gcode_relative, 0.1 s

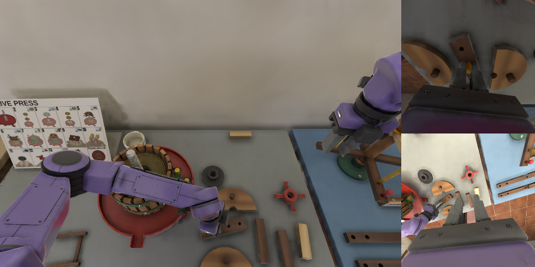R 390 -330 362, 0 0 -100, -17 -99 0, 28. L 278 -57 52, -8 -23 -97, 95 -32 0, 15. Base. Head 0 52. Camera 125 0 754, 62 0 -79, 0 -100 0

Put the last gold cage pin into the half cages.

T2 G91 G1 X-1.4 Y-1.0 Z8.7 A0.0 B0.0 C0.0 S0.5
